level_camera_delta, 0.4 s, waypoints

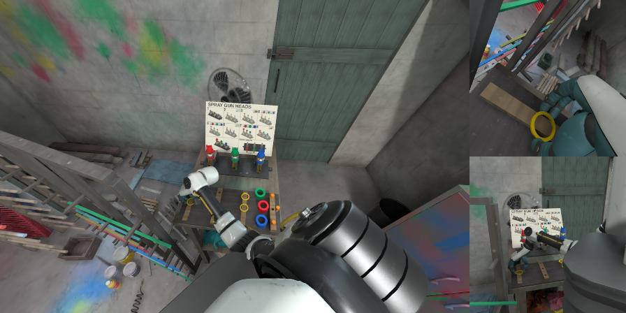R -214 714 395, 0 100 0, -99 0 12, 34, tips 15 22 124, 24 72 125, 6 71 125, -10 41 61, -22 40 55. Base. Head -40 45. Camera 1538, 0 71 70, 100 0 0

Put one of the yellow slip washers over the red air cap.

R504486508501500503485t501504499i500497500m500497499r500501499l500500500 B500500500
